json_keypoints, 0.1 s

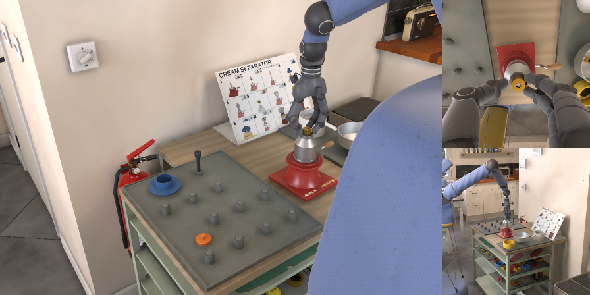R 705 -180 216, 0 1 -100, 7 -100 -1, 30, tips 0 -27 176, 15 25 178, -15 25 178. Base. Camera -289 521 849, 80 -33 -51, -39 -92 -3
{"arm": {"points": [704.3, -180.6, 335.7, 702.8, -155.0, 215.9, 706.2, -204.8, 215.6], "thumb": [0.0, -27.4, 176.1], "index": [15.2, 25.1, 177.6], "middle": [-15.2, 25.1, 177.6]}, "base": [0.0, 0.0, 0.000]}

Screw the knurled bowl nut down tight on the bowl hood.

{"arm": {"points": [702.7, -181.2, 336.2, 691.4, -158.8, 216.2, 715.5, -202.3, 216.1], "thumb": [0.0, -27.4, 175.9], "index": [15.2, 25.2, 177.6], "middle": [-15.2, 25.2, 177.5]}}
